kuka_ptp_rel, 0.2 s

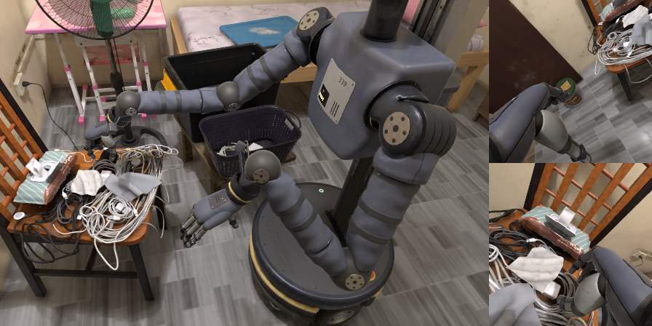R joints 43 12 -15 59 7 -62 29, 729 -259 547, 6 9 -99, 95 -31 3, 27, tips 15 18 124, 15 76 125, 6 43 74, -10 40 66, -21 39 59. L joints 16 19 -22 132 8 -104 30, 456 160 645, 0 0 -100, -100 0 0, 96, tips 15 12 123, 21 -106 124, 4 -106 125, -13 -107 122, -28 -104 102. Torso joints 431. Camera 540 626 1317, -23 -69 -69, -96 26 6

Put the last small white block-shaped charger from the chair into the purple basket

R: PTP_REL {A1 -0.19, A2 -0.33, A3 -0.07, A4 -1.94, A5 -0.26, A6 2.03, A7 0.05}
R: GRIP(27.1)
